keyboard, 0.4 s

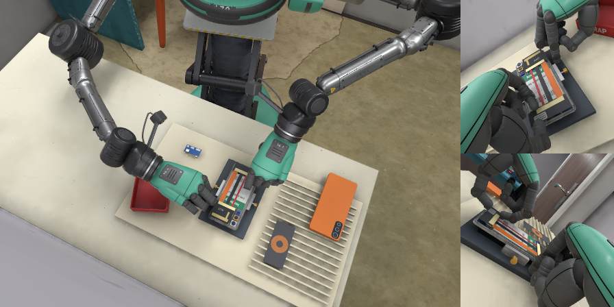R -33 693 223, 46 86 -22, 77 -51 -37, 0, tips 21 44 81, 17 47 124, 6 44 74, -10 40 67, -23 39 60. L 66 688 278, -17 99 2, 42 6 90, 6, tips 18 -32 107, 18 -61 109, 6 -44 67, -10 -41 60, -22 -41 54. Base. Camera 720, 2 90 44, 100 -2 0

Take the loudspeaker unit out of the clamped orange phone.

L> r9 i1 x6 thumb -1 0 0 index 0 1 1 middle 0 0 -2 ring 0 -2 -3 little 0 -1 -1
